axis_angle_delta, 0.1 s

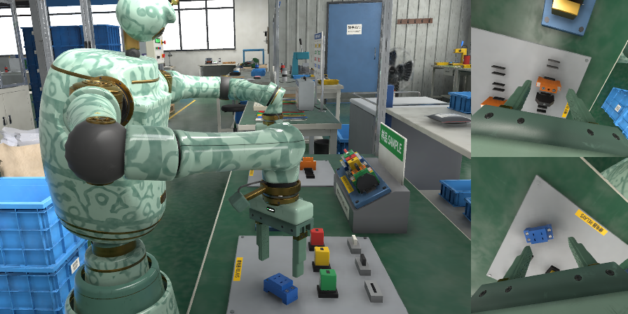R 471 -396 52, 0 0 -100, -72 69 0, 72. L 471 248 67, 0 1 -100, -100 1 0, 70. Base. Camera 444 -1066 427, -7 96 -26, 100 7 -3

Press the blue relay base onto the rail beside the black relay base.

right position: 0.0 -2.3 0.0; rotation: 0.00 -0.03 -1.00 2.9
left position: 0.0 0.0 0.0
base: 0.0 0.0 0.0
